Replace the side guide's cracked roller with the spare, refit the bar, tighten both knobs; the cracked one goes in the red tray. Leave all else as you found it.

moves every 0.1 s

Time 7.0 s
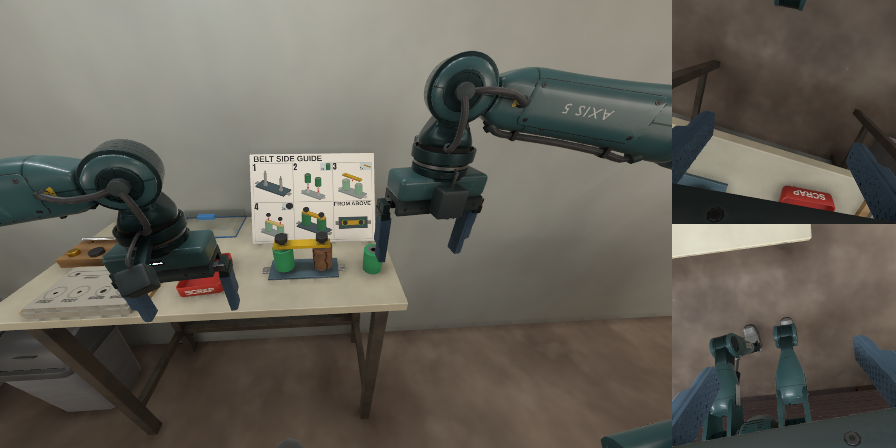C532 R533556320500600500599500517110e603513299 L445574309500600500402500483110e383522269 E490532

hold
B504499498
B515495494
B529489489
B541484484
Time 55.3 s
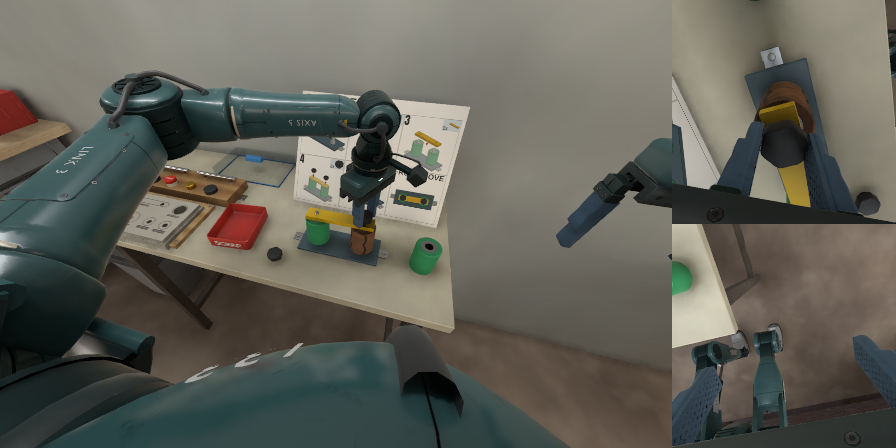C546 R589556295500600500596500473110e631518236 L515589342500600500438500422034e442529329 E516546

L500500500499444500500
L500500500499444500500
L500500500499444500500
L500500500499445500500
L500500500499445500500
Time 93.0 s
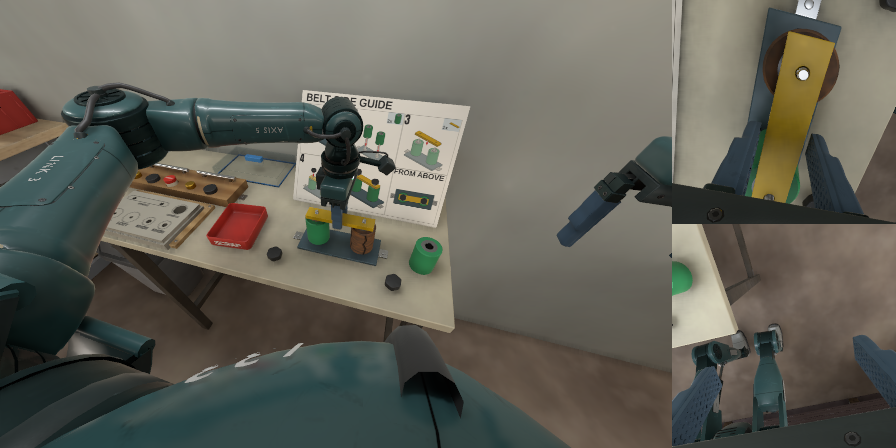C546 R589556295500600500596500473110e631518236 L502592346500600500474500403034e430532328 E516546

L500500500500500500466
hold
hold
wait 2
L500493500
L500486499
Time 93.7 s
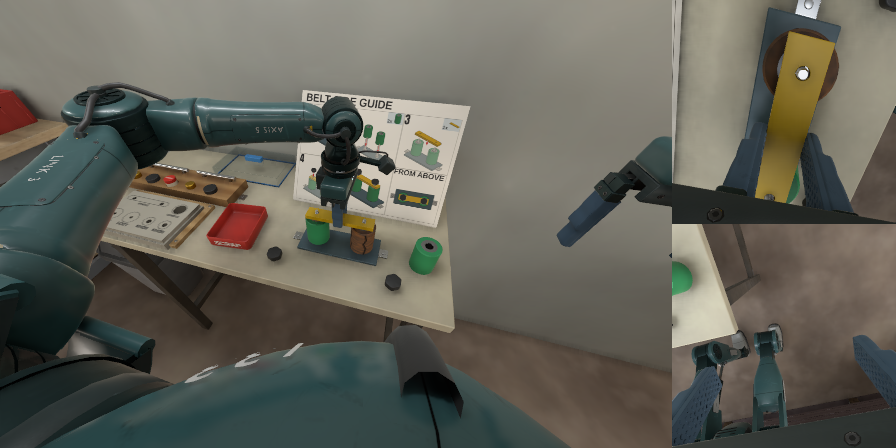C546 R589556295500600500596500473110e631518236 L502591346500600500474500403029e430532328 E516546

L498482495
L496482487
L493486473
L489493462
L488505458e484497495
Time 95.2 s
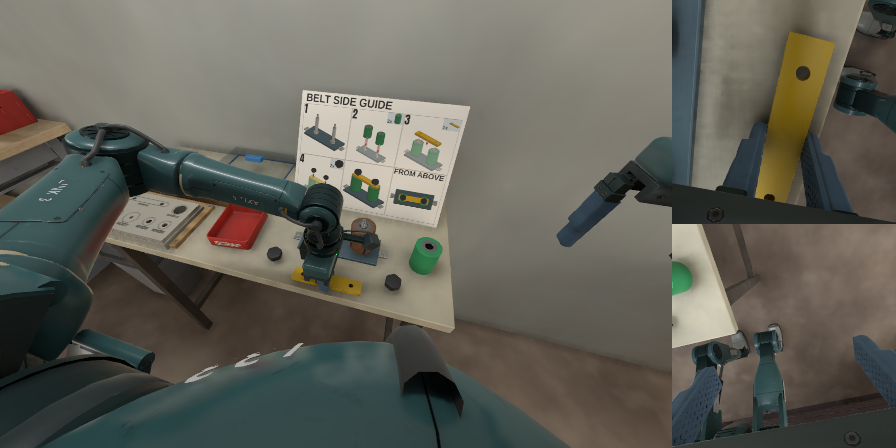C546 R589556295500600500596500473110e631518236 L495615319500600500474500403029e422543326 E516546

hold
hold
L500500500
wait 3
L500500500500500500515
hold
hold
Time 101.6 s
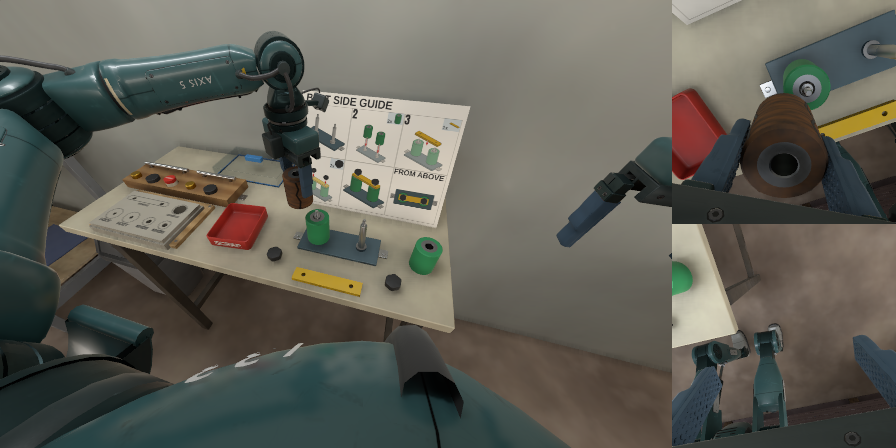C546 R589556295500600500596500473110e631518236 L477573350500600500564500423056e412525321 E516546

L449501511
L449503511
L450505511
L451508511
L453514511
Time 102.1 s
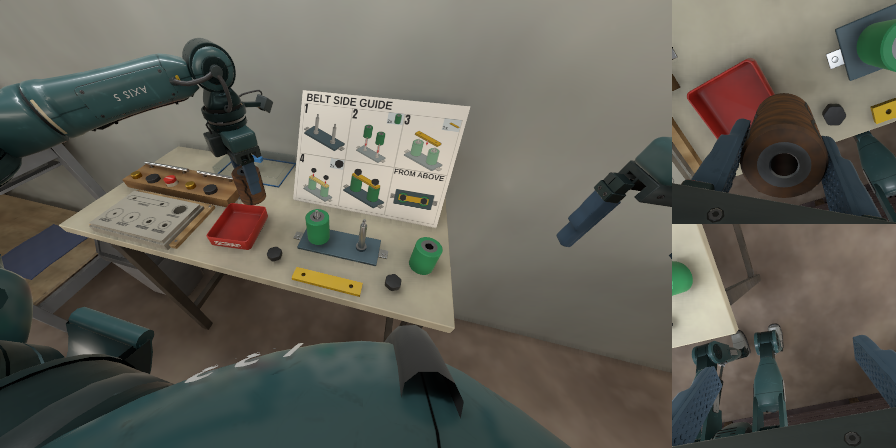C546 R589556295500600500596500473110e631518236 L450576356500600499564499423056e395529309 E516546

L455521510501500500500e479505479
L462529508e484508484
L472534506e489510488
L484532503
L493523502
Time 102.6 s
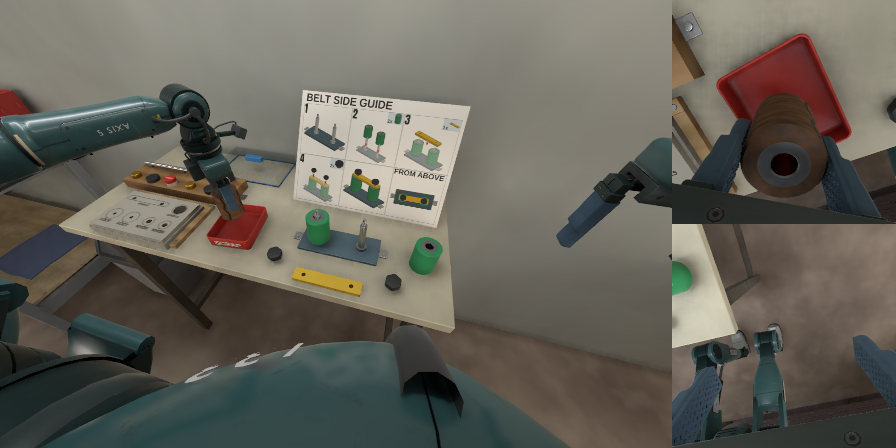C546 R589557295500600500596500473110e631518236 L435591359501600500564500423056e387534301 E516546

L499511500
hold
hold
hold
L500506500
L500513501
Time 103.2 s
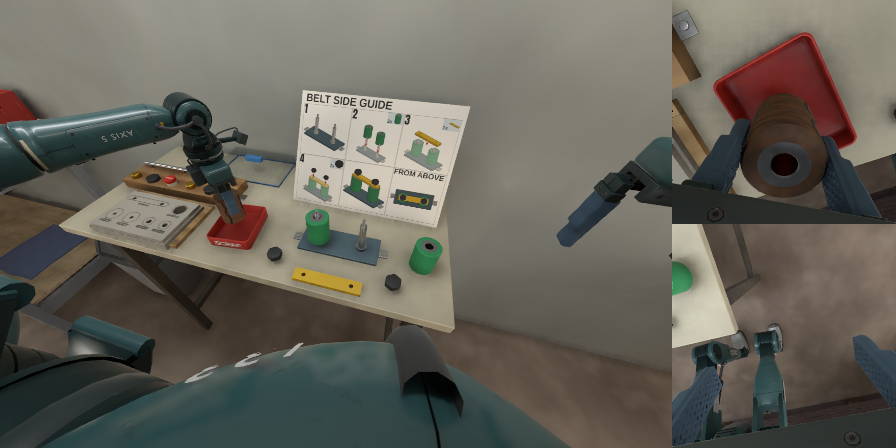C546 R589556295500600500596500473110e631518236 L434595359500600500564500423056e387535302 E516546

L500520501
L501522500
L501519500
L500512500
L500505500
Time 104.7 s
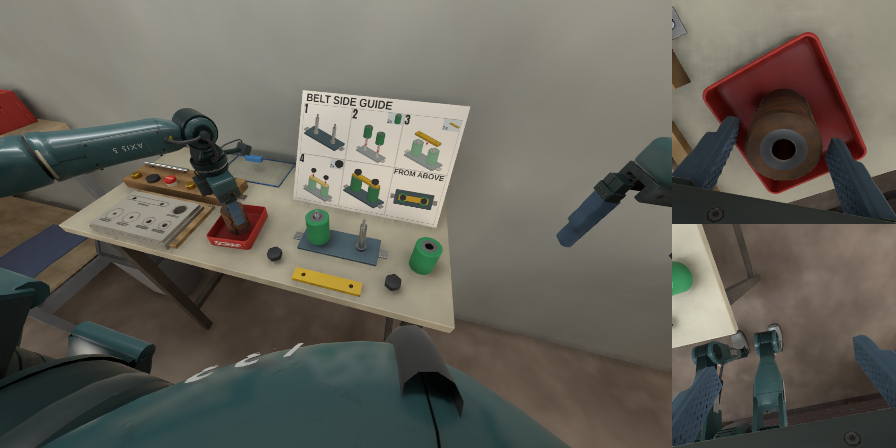C546 R589556295500600500596500473110e631518236 L435599359500600500564500423073e387537302 E516546

L506456498
L521461495
L537472491e514489515
L547486488e520489520
L551495487e523494522
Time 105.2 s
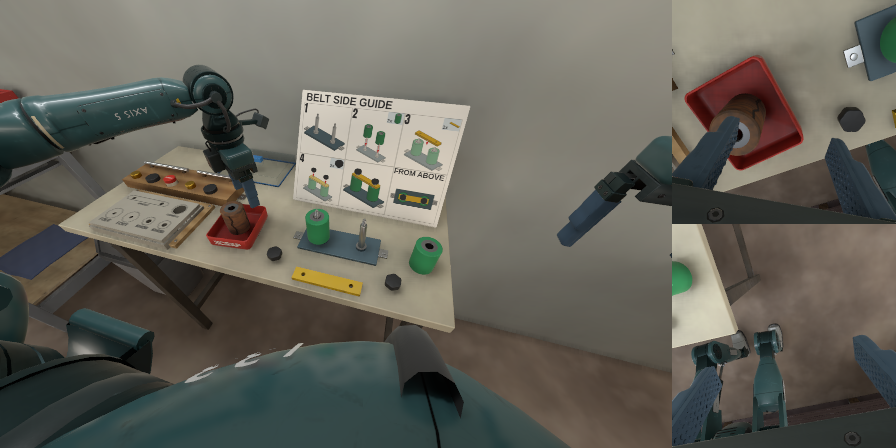C546 R589556295500600500596500473110e631517236 L452583355500600500564500423073e392531307 E516546

L552499487e527498524
L552501487e530498524
L552501487e533495523
L552500487
L552500487
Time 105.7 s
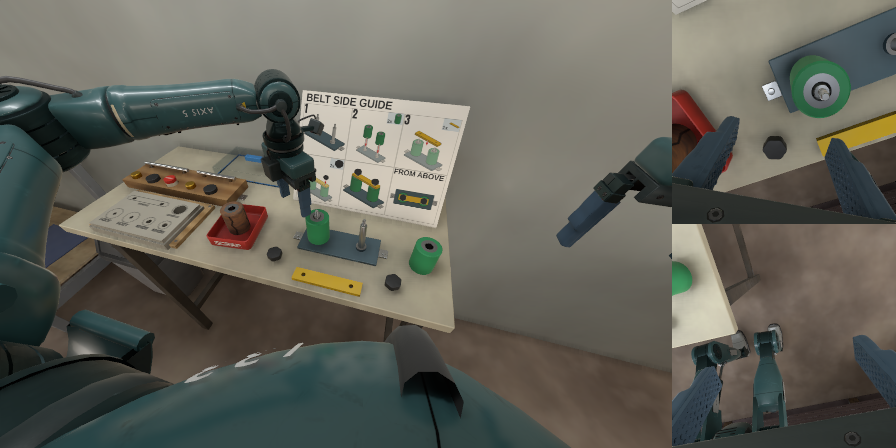C546 R589556295500600500596500473110e631518236 L480584348500600500564500423073e409529320 E516546

L552500487500500500503
L552500487
L552501487
L551501487
L551501487
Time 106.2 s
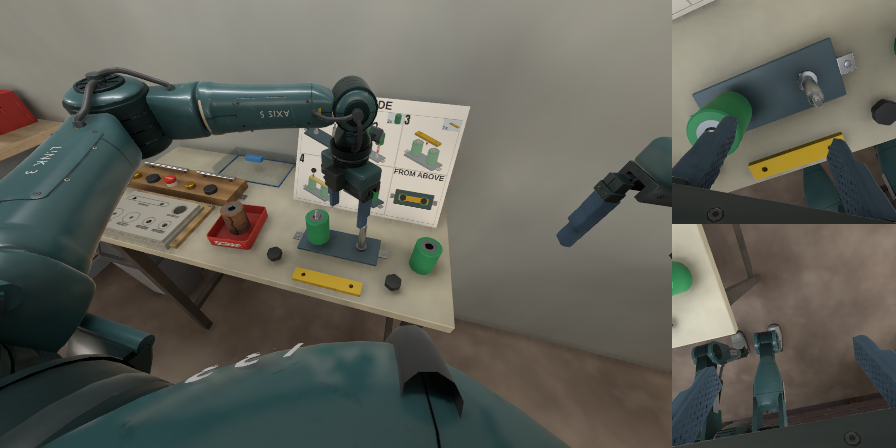C546 R589556295500600500596500473110e631518236 L506584342499600500564501423076e433529328 E516546

L552502487500500499500
L552503487
L552504488
L551505488e550501495
L550508488e549500491
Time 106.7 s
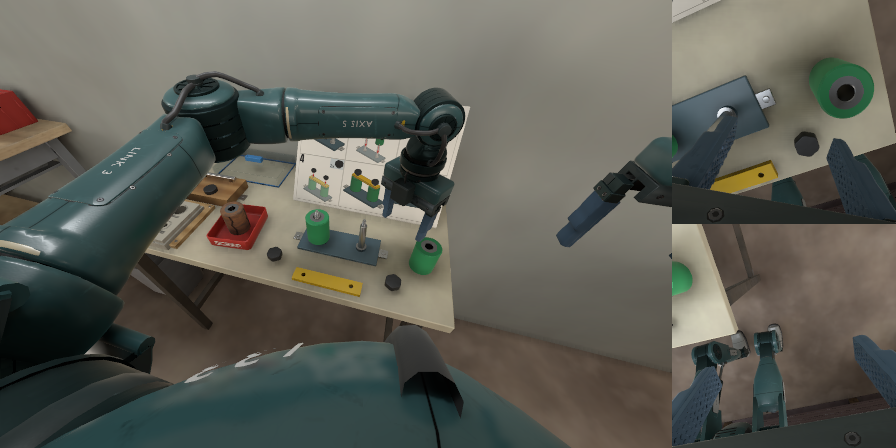C546 R589556295500600500596500473110e631518236 L537586334499600500564500423076e460530329 E516546

L546511488e546503489
L534513492e533509491
L520513495e520509494
L508509498e509504497
L502503500
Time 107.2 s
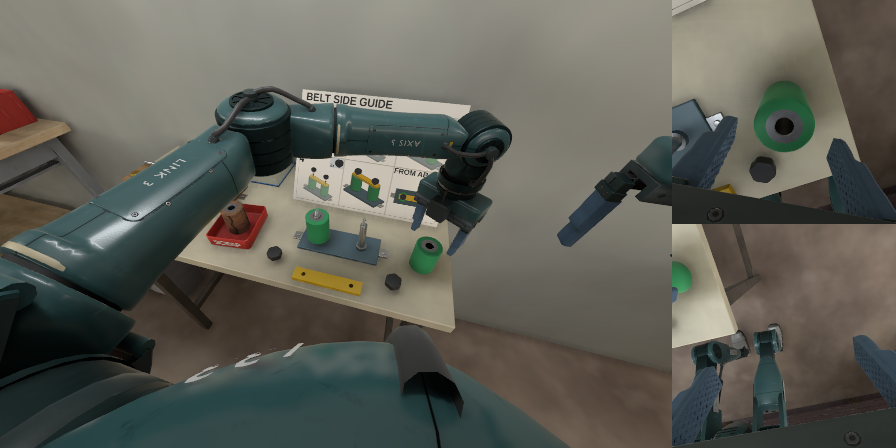C546 R589556295500600500596500473110e631517236 L550591331500600500564500423076e476532324 E516546

hold
hold
L500509500499500500493
L500518500499500500490
L500525500
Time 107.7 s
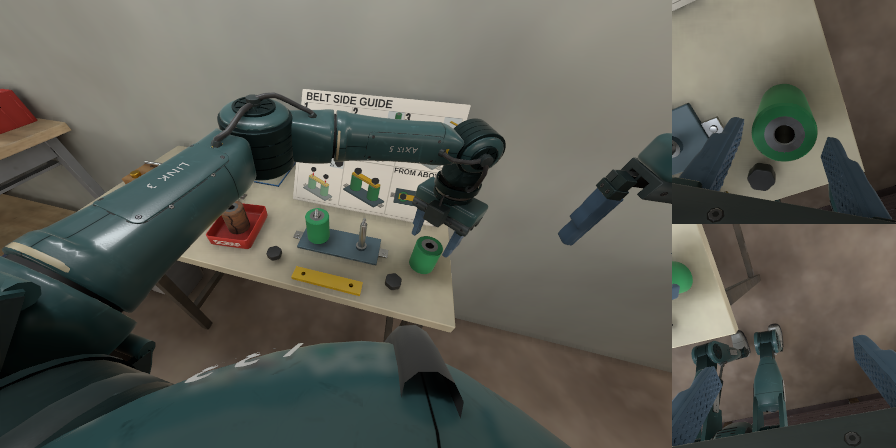C546 R589556295500600500596500473110e630517236 L550596331500600500564500423066e476534324 E516546

L500528500
L500523499
L500516500
L500507500
L500502500
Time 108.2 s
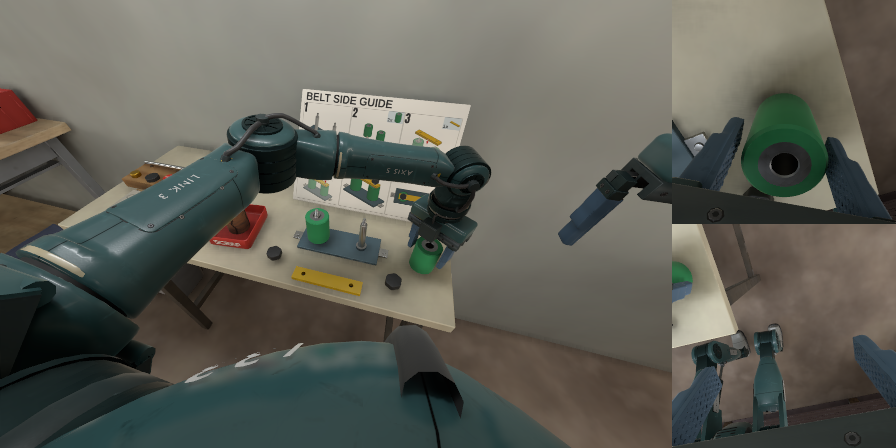C546 R589556295500600500596500473110e631517236 L550605331500600500564500423066e477539324 E516546

hold
L500500500500500500460
L500500500500500500460
L500500500500500500460
L500500500500500500460
L500500500500500500490
L500500500500500500490
L500500500500500500490
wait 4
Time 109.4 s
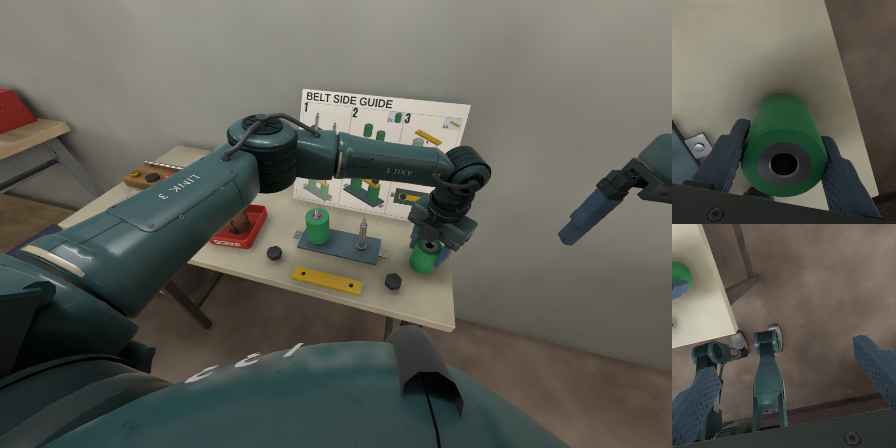C546 R589556295500600500596500473110e631517236 L550605331500600500564500423056e477539324 E516546

L500491500
L499479500
L498465501
L495455502
L491451503
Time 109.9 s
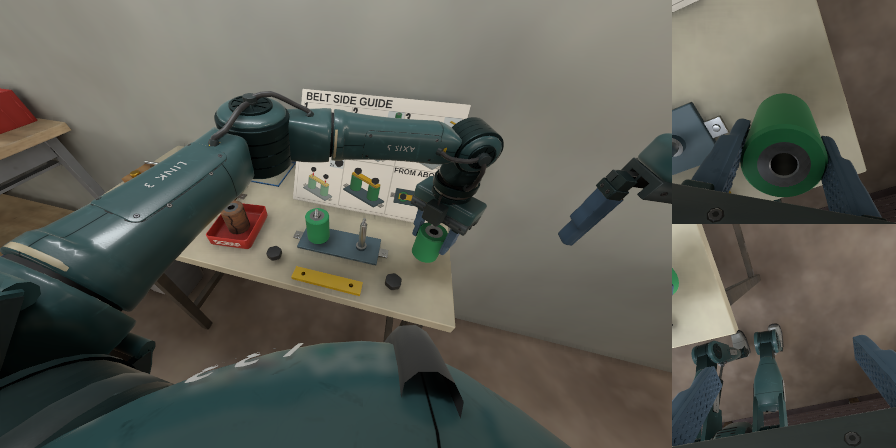C546 R589556295500600500596500473110e630517236 L549592331500600500564500423056e475532325 E516546

L486452504
L477458508
L467466511
L459479513
L454491515
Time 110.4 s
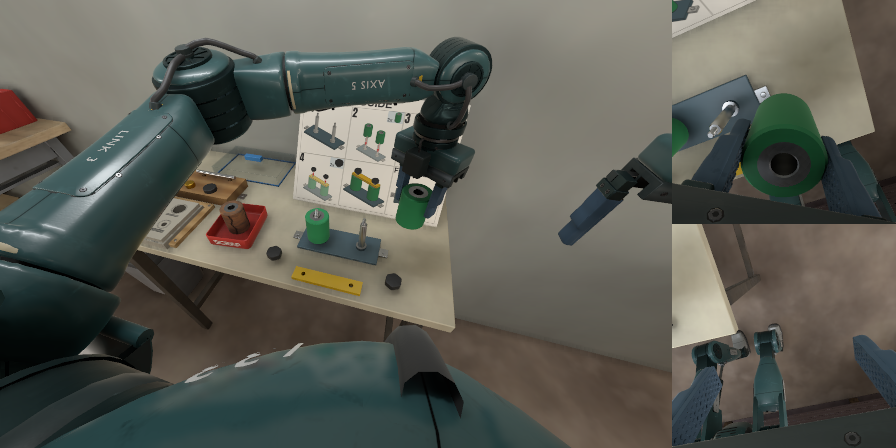C546 R589556295500600500596500473110e630517236 L534572336500600500564500423056e460522327 E516546

L454501516
L457506514
L470511509
L484513505
L494509502
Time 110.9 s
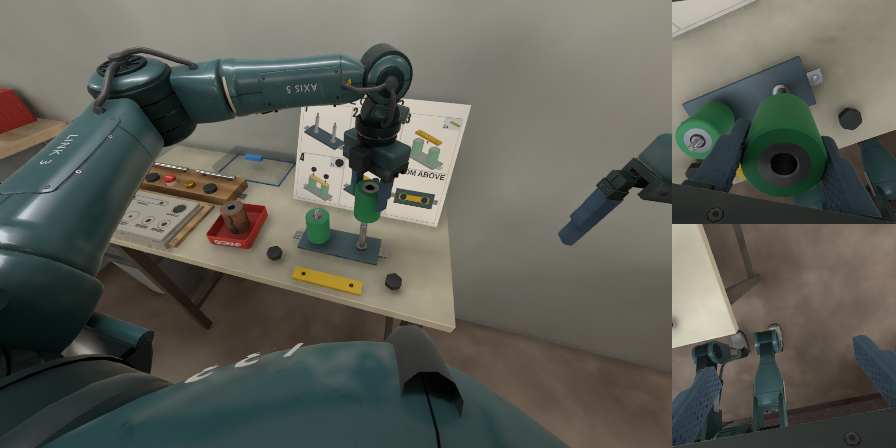C546 R589556295500600500596500473110e631517236 L516576342500600500564500423056e442525329 E516546

L498503501
hold
hold
hold
L501504499
L501510499
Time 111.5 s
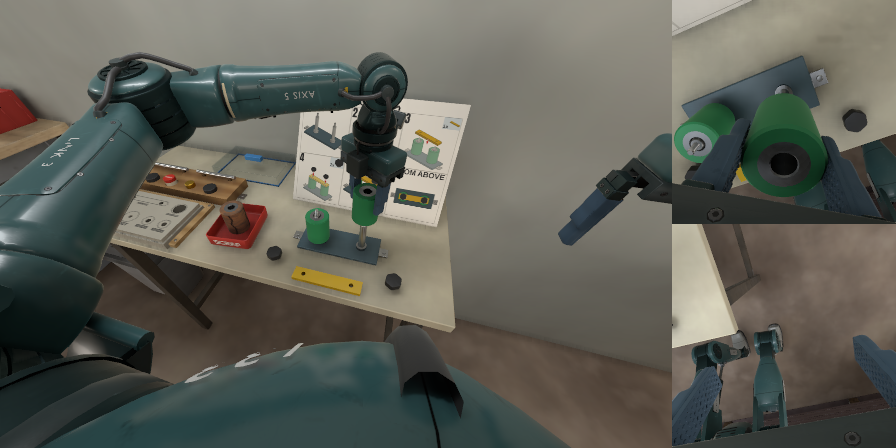C546 R589556295500600500596500473110e631517236 L515578342500600500564500423056e442526329 E516546

L500514500
L500515500
L500516500
L500518500
L500523500
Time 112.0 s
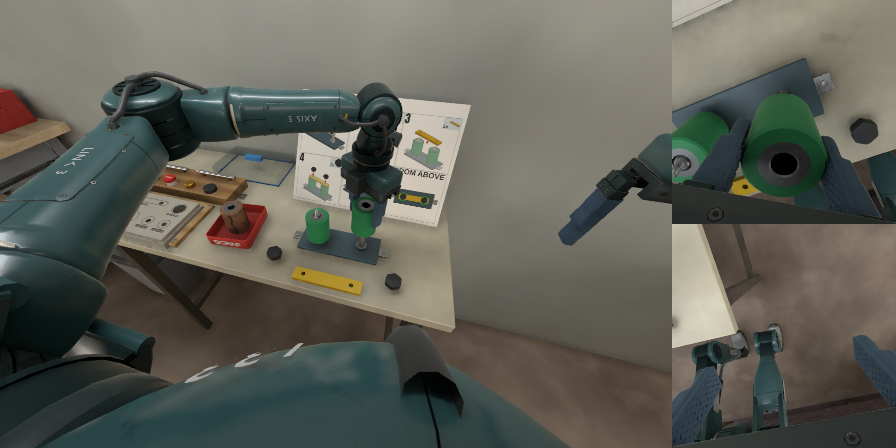C546 R589556295500600500596500473110e631517236 L515588342500600499564500423056e442530330 E516546

L500528500
L500528500
L500524500
L500518499
L500511500
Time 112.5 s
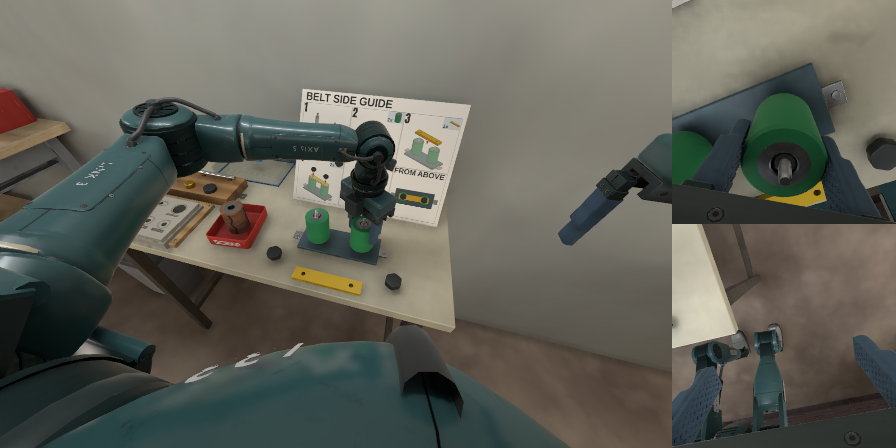C546 R589556295500600500596500473110e631517236 L515601342500600499564500423056e442537330 E516546

L500505500
hold
L500501500
hold
L500499500
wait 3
L500500500500500500517
hold
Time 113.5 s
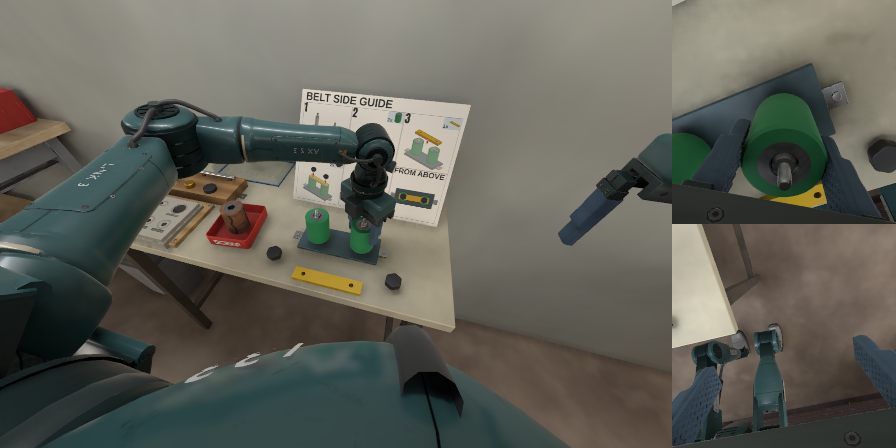C546 R589556295500600500596500473110e631517236 L515601342500600500564500423059e442537330 E516546

hold
hold
hold
L500494500
L500486500
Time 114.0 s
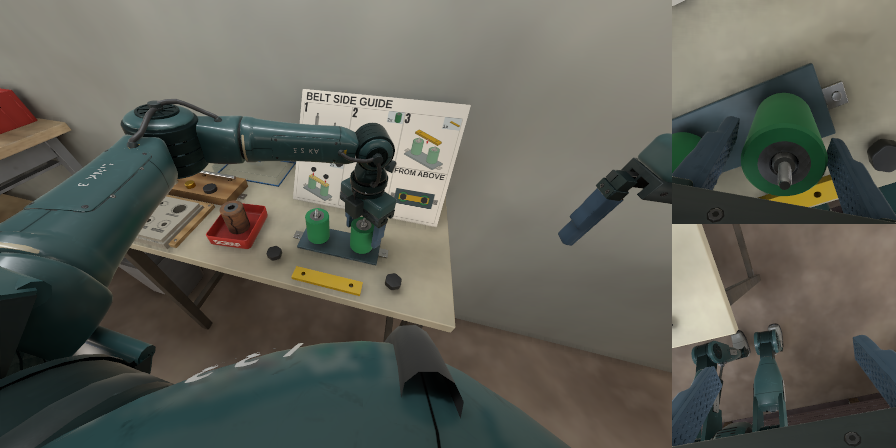C546 R589556295500600500596500473110e631517236 L515600342500600500564500423073e442537330 E516546

L500473500
L499463499500500500495
L491465490
L480475477500500500494
L472486469500504500500
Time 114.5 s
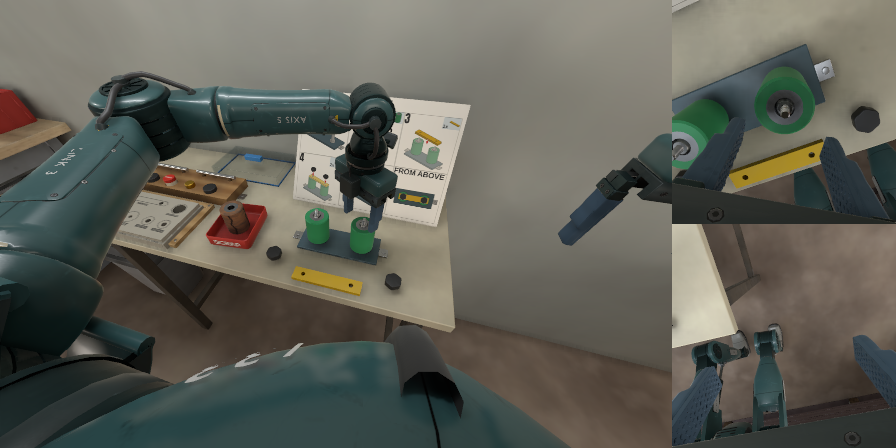C546 R589556295500600500596500473110e630517236 L511585337500600500564500423062e437529329 E516546

L469496466500508500496
L470509466500513501500
L473520469500517501500
L480531477499519501500
L487537485499519500500
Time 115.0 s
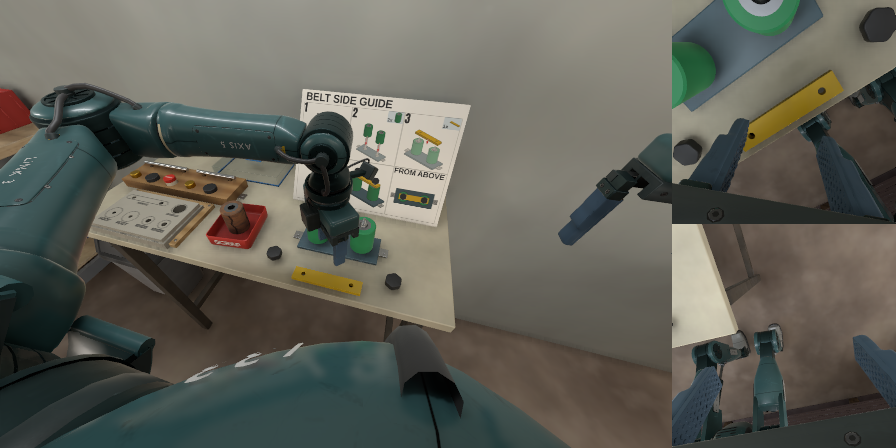C546 R589556295500600500596500473110e631517236 L497591321500600501542501409058e422533326 E516546

L493533492499519500500e495513499
L497525497500519500500
L500514500500522500500
L500505500500527500500
L500500500500529500500
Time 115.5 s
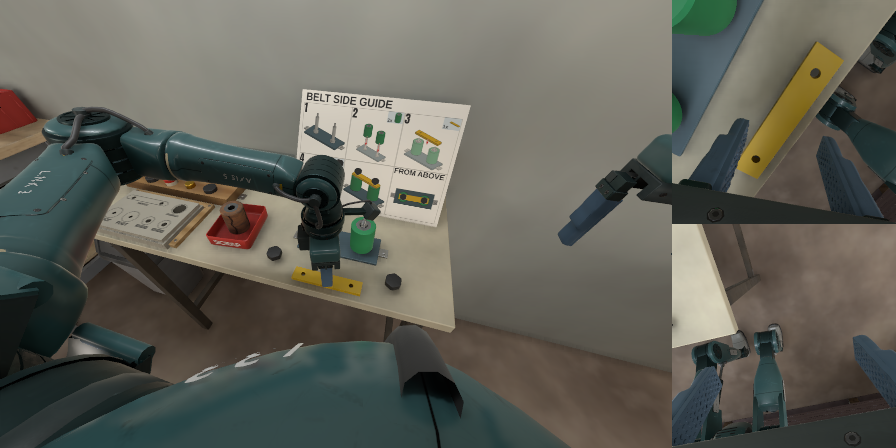C546 R589556295500600500596500473110e631517236 L495602319500600500502500400058e421538326 E516546

L500499500500528500500
L500499500500519500500
hold
L500500500
hold
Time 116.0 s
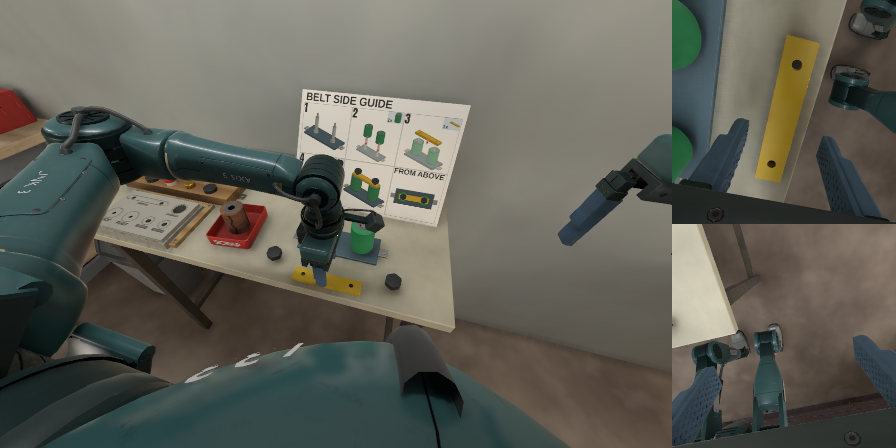C546 R589556295500600500596500473110e631517236 L495602319500600500474500403058e421538326 E516546

L500501501500500500494
L500506501
L500513500500500500488
L500519500
L499524500
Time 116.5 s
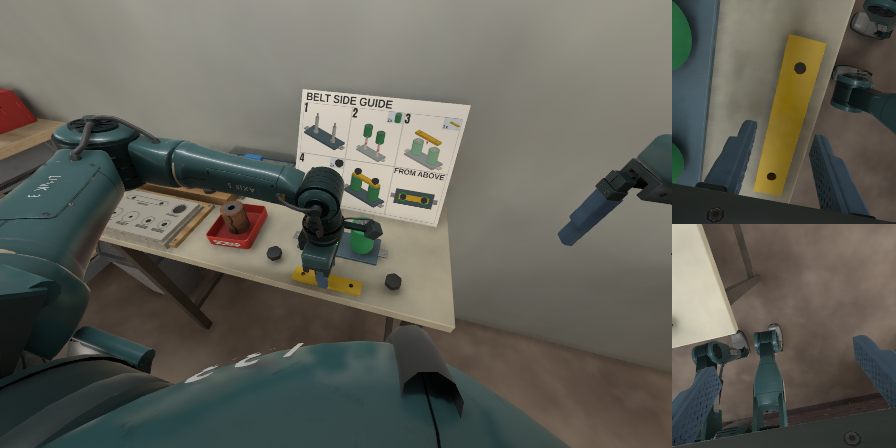C546 R589556295500600500596500473110e631517236 L495608319500600500474500403045e421540326 E516546

L499521500
L500515500
L500508500
hold
hold
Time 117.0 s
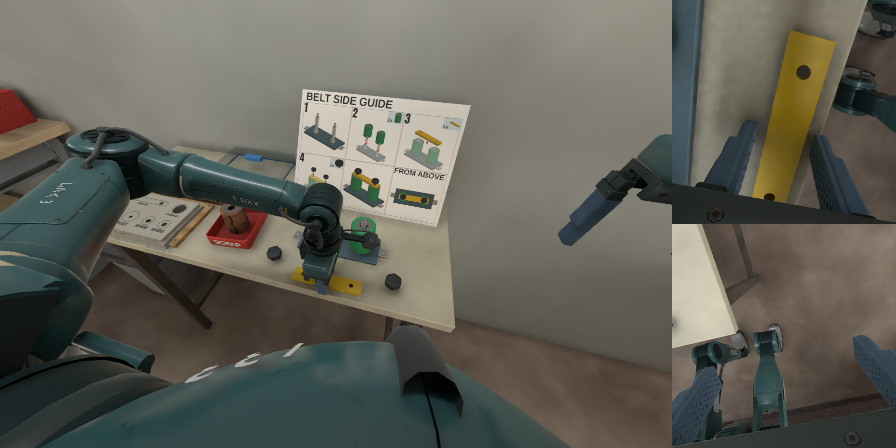C546 R589556295500600500596500473110e631517236 L494614319500600500474500403045e422544325 E516546

L500500500501500500460
L500500500501500500460
L500500500500500500460
L500499500500500500465
hold
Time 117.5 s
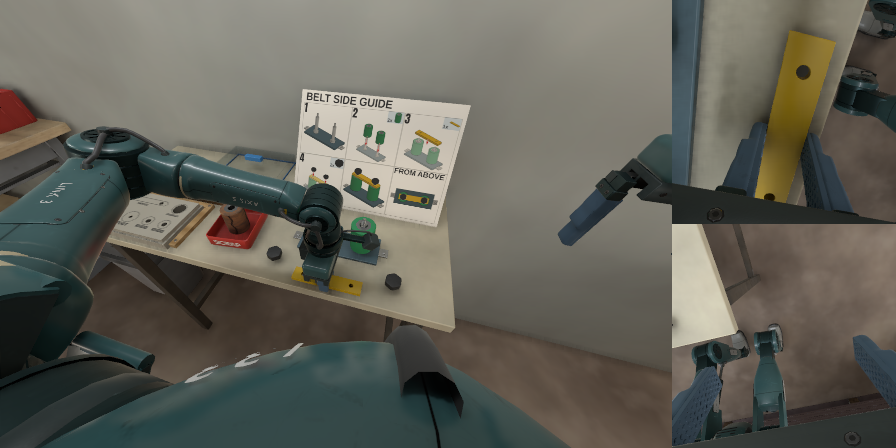C546 R589556295500600500596500473110e631517236 L494614319500600500474500403029e422544325 E516546

hold
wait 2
L501490500e501492501
L501478501e499486501
L501465502e498480501
L501455504
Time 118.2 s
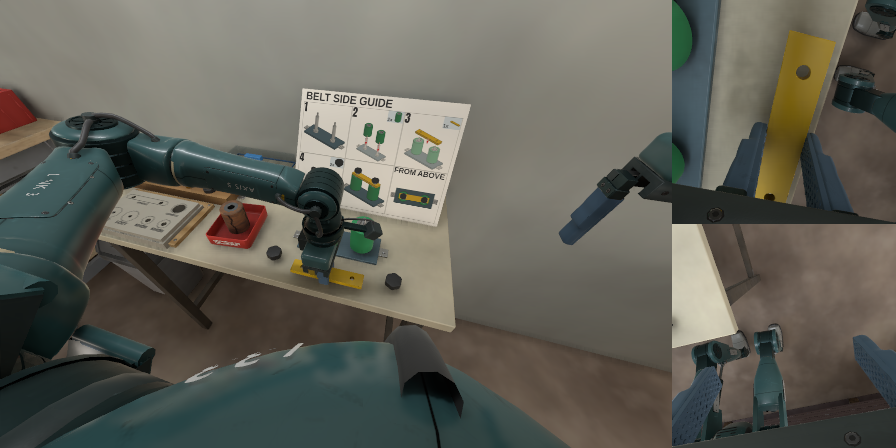C546 R589555295500600500596500473110e630517236 L495605320500600501474501403029e421538326 E516546

L502450509
L504451515
L507461526
L510472536
L512487543
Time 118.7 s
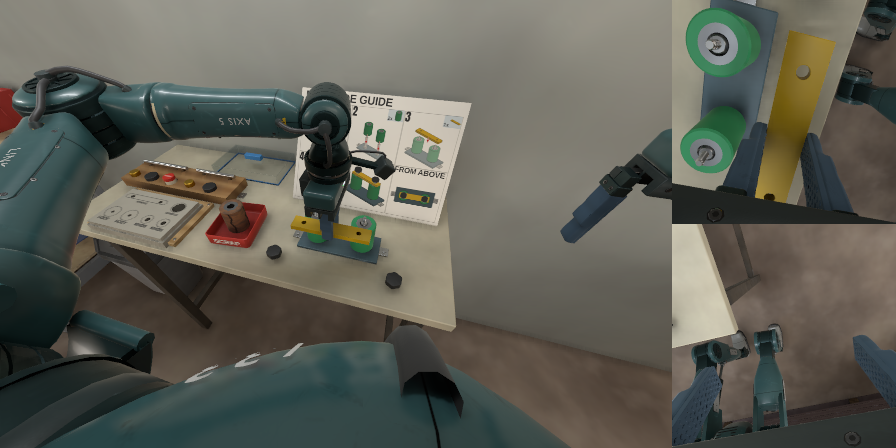C546 R589554295500600500596500473110e630517236 L498582331500600500474500403029e423527326 E516546

L513500544
L510509533
L505513520
L502509509
hold
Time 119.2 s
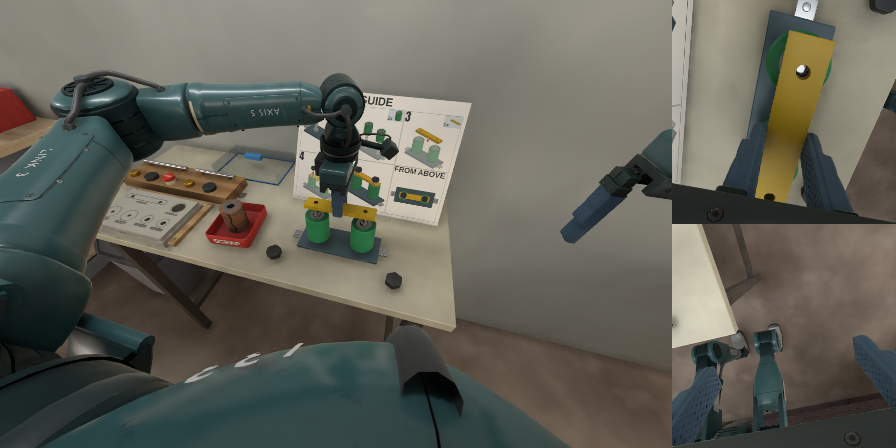C546 R589555295500600500596500473110e630517236 L502584346500600500474500403029e430529328 E516546

hold
hold
L499502500
L499504500
L499505499
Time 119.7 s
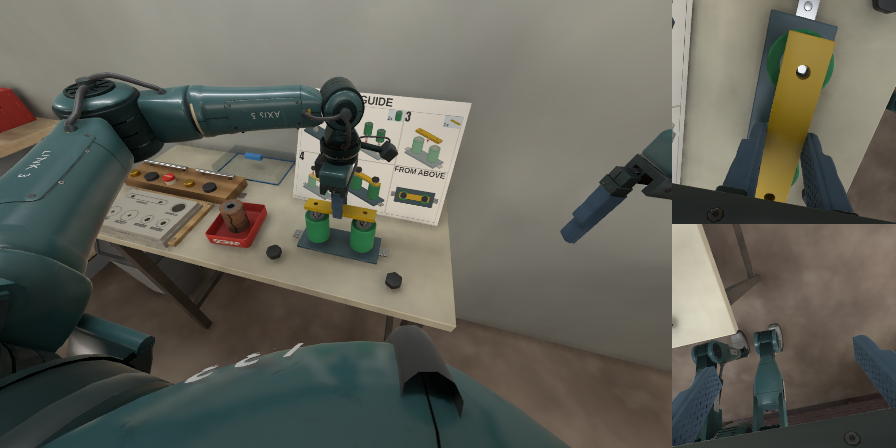C546 R589555295500600500596500473110e630517236 L502585346500600500474500403029e429530328 E516546

L500505499
L500505500
L500505500
L500505500
L500506500
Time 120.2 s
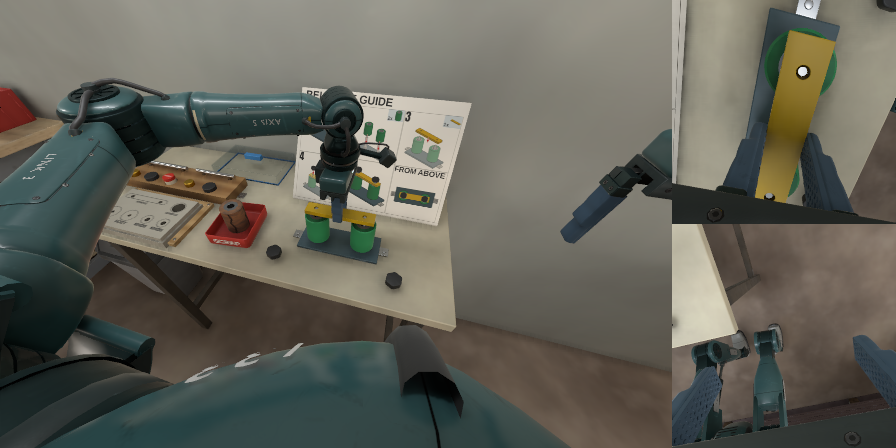C546 R589555295500600500596500473110e630517236 L502588346500600500474500403029e429531328 E516546

L500506500
L500505500
L500504500
hold
hold
hold
L500500500
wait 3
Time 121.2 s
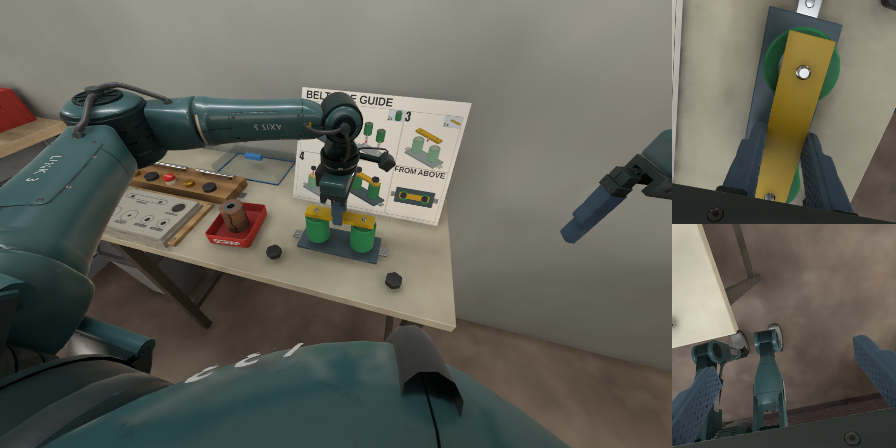C546 R589555295500600500596500473110e630517236 L502591346500600500474500403029e429532328 E516546

L500500500500500500515
hold
hold
hold
L500497500
